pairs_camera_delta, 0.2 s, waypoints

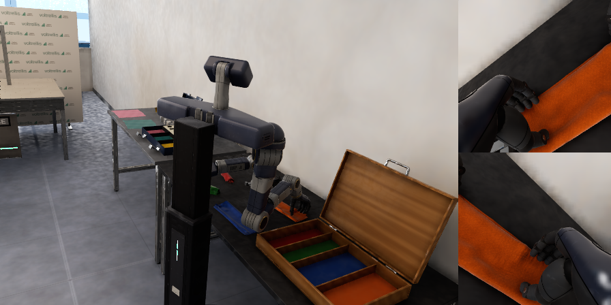R 345 303 1900, -11 91 39, 74 -19 64, 45, tips 15 17 124, 21 76 125, 4 77 125, -13 77 122, -28 80 109. L 227 237 2046, -5 95 31, -85 13 -51, 45, tips 15 -17 124, 21 -76 125, 4 -77 125, -12 -78 122, -28 -79 109. Base. Camera 1799, 8 -93 -35

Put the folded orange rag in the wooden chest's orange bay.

R: position x=-1 y=+5 z=+2 thumb thumb_x=+0 thumb_y=-1 thumb_z=+0 index index_x=+0 index_y=+0 index_z=+0 middle middle_x=+0 middle_y=-1 middle_z=+0 ring ring_x=+0 ring_y=+0 ring_z=+0 little little_x=+0 little_y=-1 little_z=+0 | L: position x=+0 y=+4 z=+1 grip=+1 thumb thumb_x=+0 thumb_y=+0 thumb_z=+0 middle middle_x=+0 middle_y=+0 middle_z=+0 ring ring_x=+0 ring_y=+0 ring_z=+0 little little_x=+0 little_y=+0 little_z=+0 | base forward=+0 left=+0 turn_left=+0.0
